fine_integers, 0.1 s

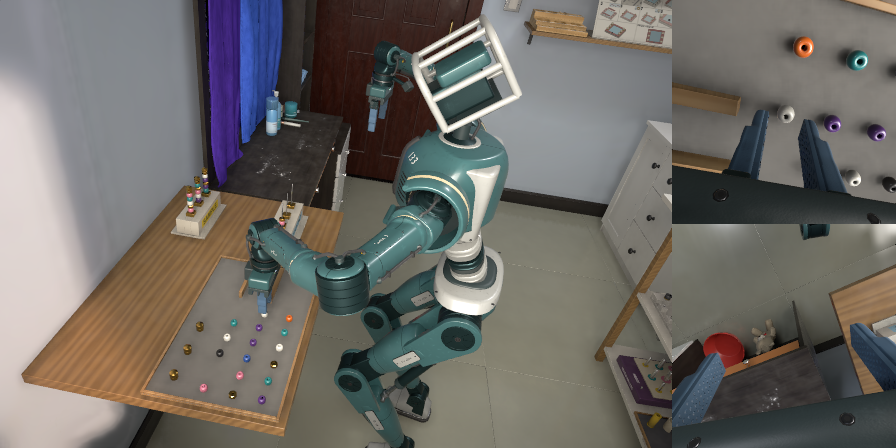R 302 -291 300, 0 0 -100, 0 100 0, 110. L 364 354 47, -1 0 -100, -19 98 0, 28. Base. Camera -13 1121 883, 23 -79 -57, -94 -34 10
30211,-29130,29970,-9,-31378,-65,11000,36389,35431,4718,2940,-31206,-31,2796,0,0,0

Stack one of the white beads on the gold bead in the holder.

30212,-29133,29969,-6,-31379,-58,11000,36395,35464,4613,2928,-31210,-22,2796,3,2,0
